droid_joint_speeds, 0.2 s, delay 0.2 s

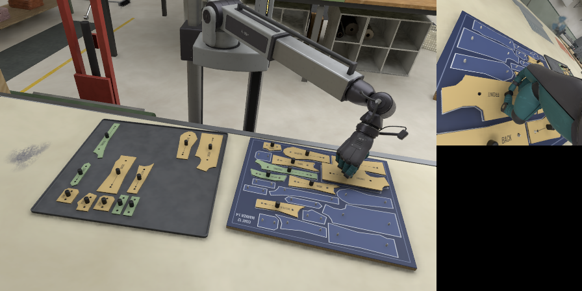R joints -44 85 301 -35 -80 85, 708 489 29, -2 2 -100, 80 -59 -3, 0, tips 18 36 104, 19 58 104, 7 32 73, -8 29 66, -17 30 58. Torso joints 599. Base. Camera 1451 154 685, -78 -8 -62, -14 99 4

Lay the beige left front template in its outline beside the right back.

[0.00, -0.01, 0.000, 0.00, 0.00, 0.01, 1.00, 0.000, 0.000, 0.000, 0.000, 0.000, 0.000, 0.000, 0.000, 0.000, 0.000, 0.000, 0.000, 0.000, 0.000, 0.000, 0.000, 0.000, 0.000, 0.00]
